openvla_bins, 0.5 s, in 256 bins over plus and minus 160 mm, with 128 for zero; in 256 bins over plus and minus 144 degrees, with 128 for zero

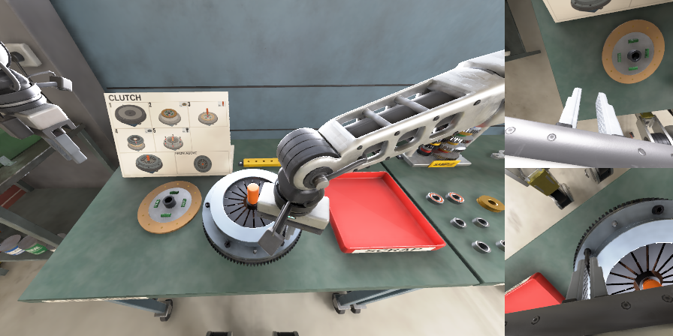R 68 137 359, 0 71 71, -95 -22 22, 5. L -419 -29 394, 0 71 70, 94 24 -25, 24. Base. Head 0 45. Camera 489, 0 -71 -71

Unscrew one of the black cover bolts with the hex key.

127 128 128 128 120 120 1 128 128 128 128 128 128 55 128 128 128 128 128
